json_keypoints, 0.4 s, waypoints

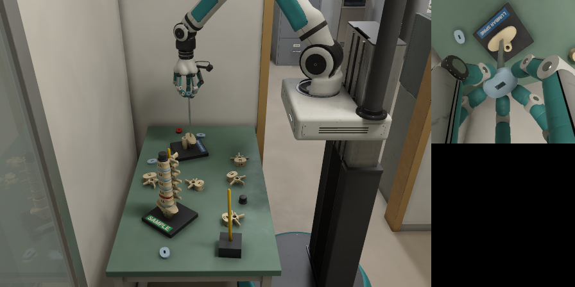R 522 -259 1024, 1 0 -100, 96 29 1, 27, tips 0 -28 146, 28 -10 146, 11 14 146, -11 15 146, -27 -10 146. Base. Camera 396 1250 1679, 1 -86 -51, -100 -1 0
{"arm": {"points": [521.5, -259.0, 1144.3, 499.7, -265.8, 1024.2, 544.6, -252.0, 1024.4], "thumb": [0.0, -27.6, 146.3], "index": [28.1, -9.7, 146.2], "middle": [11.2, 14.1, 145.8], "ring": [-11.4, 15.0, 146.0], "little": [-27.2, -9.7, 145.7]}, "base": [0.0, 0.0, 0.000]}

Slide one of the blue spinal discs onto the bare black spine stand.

{"arm": {"points": [521.6, -259.2, 1106.9, 506.8, -263.1, 986.8, 536.9, -253.6, 987.0], "thumb": [0.0, -19.6, 142.5], "index": [19.0, -7.8, 142.1], "middle": [9.9, 6.8, 142.5], "ring": [-10.5, 11.6, 144.7], "little": [-18.1, -9.7, 142.0]}, "base": [-0.2, -0.2, 0.000]}
